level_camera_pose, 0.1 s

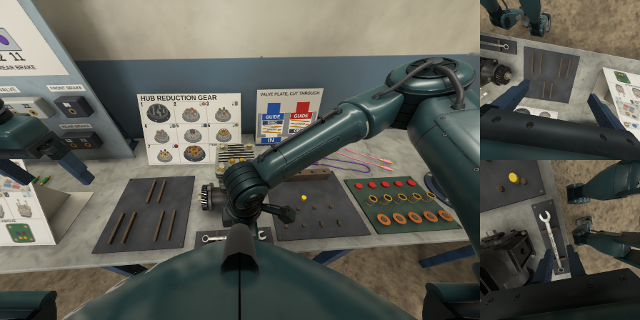R 8 423 152, 0 100 0, 5 0 -100, 26. L -357 245 190, 0 100 0, -100 0 0, 110. Base. Head 0 46. Camera 1324, 0 72 70, 100 0 0
R502606288500600500505500400026 L411561298500600500400500500110 B500500500 E500500

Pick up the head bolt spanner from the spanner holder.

R502616290500600500505500400026 E499499
